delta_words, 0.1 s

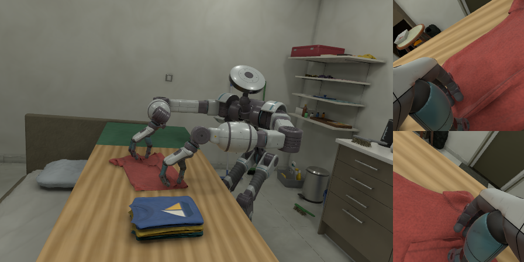R -253 511 1449, 9 100 3, -96 9 -28, 35, tips 21 30 153, 30 86 154, 6 85 154. L -51 519 1171, 6 100 2, 93 -7 36, 35, tips 22 -30 153, 30 -85 154, 6 -85 154. Base. Camera 551, 3 22 97, 99 -11 0

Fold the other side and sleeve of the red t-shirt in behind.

R left 4 up 11 near 2 tipnear 1 tipleft 1 close 1t500500500i500500500m500500500 L left 8 down 3 near 5 tipnear 2 tipleft 5 open 1t500500500i500500500m500500500 B500500500
